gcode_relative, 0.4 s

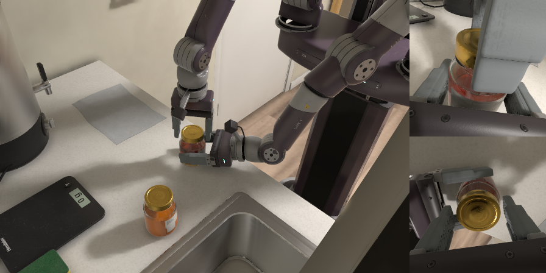R 532 -158 97, -1 0 -100, 61 -79 0, 70. L 539 -168 41, 52 -83 -21, -84 -54 0, 72. Camera 992 323 696, -53 -51 -68, -70 71 2

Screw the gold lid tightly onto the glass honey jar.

T1 G91 G1 X0.0 Y0.1 Z0.0 A0.0 B0.0 C0.0 S78.7
T2 G91 G1 X0.0 Y0.1 Z0.0 A0.0 B0.0 C0.0 S63.1
